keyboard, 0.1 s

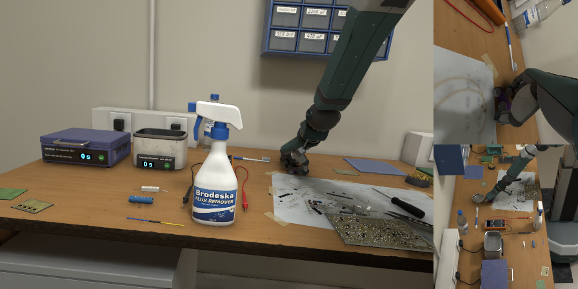R 270 257 763, 34 92 21, -51 0 86, 10, tips 17 28 107, 18 61 108, 6 43 74. Camera 259, 2 24 97, 100 -7 0

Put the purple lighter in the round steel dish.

> x5 thumb 0 -1 0
